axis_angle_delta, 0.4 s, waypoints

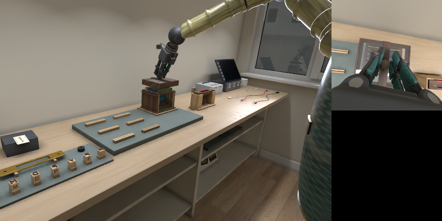R 874 -500 234, 46 -18 -87, -35 -93 0, 23. Camera 265 543 424, 45 -84 -32, -87 -49 7

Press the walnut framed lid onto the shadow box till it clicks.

position: 1.2 -0.3 -1.8; rotation: -0.21 -0.96 0.19 0.4; gripper: 0.0
